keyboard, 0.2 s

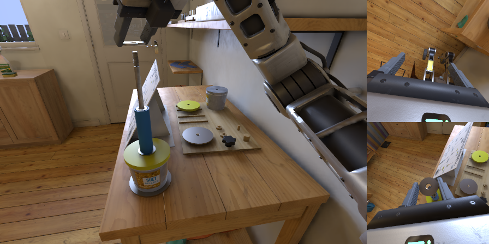R -100 21 384, -51 66 55, 73 0 68, 47. L -305 197 88, 0 100 0, 92 0 40, 110. Base. Camera 417, 0 48 88, 100 0 0

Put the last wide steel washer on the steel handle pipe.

R> f10 w1 k1 l1 x10
